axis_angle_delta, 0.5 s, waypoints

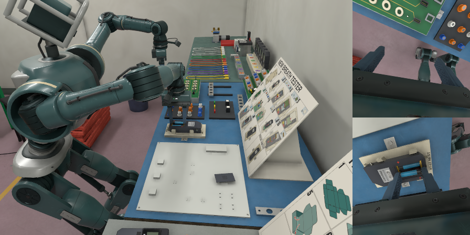R 439 28 48, 1 0 -100, -98 19 -1, 44. L 387 343 145, 0 0 -100, 0 -100 0, 110. Base. Camera 403 -881 567, 3 87 -49, 100 -6 -5

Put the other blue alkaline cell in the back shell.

right position: 0.1 0.1 0.0; rotation: 0.51 0.48 0.71 0.7; gripper: 4.1
left position: 0.0 0.0 0.1; rotation: 0.45 -0.89 0.03 0.1
base: -0.1 0.0 0.0
